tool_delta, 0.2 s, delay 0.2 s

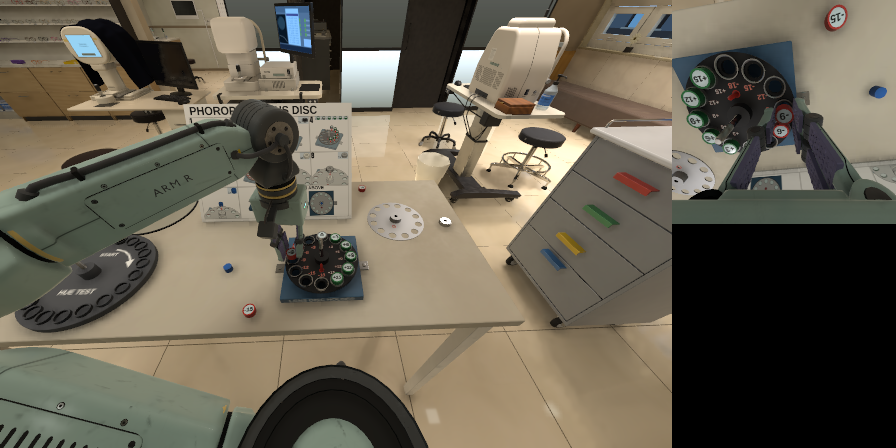R -95 364 307, 0 100 0, -100 0 9, 22. Base. Camera 434, 0 69 72, 100 0 0

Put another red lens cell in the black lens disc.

R500500505500500500491 B500500500
